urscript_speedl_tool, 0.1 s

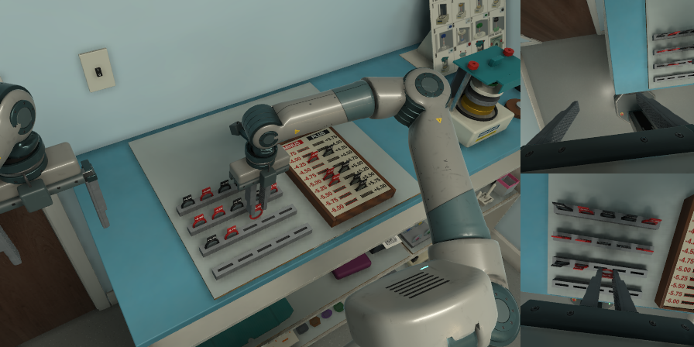R 33 819 633, 0 100 0, 86 0 52, 23. L -294 590 383, 0 100 0, 85 0 53, 128. Base. Camera 917, 4 74 67, 100 -5 0

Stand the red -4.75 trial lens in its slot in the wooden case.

speedl(in_tool([0.046, 0.201, -0.054, 0.00, 0.00, 0.00]), a=5) # right
rq_move(255) # right
speedl(in_tool([0.000, 0.004, -0.001, 0.00, 0.00, 0.00]), a=5) # left
rq_move(0) # left
set_base([0.000, 0.000, 0.00])
